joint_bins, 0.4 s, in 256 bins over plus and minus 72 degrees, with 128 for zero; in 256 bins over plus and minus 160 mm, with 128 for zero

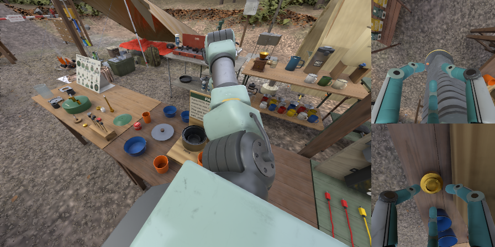R joints 127 55 136 78 10 44 36, 244 -690 109, 0 6 -100, 64 77 5, 60, tips 0 -38 147, 32 19 147, -33 19 147. L joints 120 67 -93 123 -114 131 -19, 353 329 384, 0 0 -100, 86 -50 0, 40, tips 0 28 147, 24 -14 147, -24 -14 147. Torso joints 416. Base. Head -59 45. Camera 66 -70 673, 36 -61 -71, -86 -51 0

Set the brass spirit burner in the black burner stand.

114 133 140 123 130 124 129 107 128 128 128 128 128 128 128 128 128 128 128 128 128 128 128 128 72 128 128 128 128 128 128 128 128 128 128 128 128 128 128 128
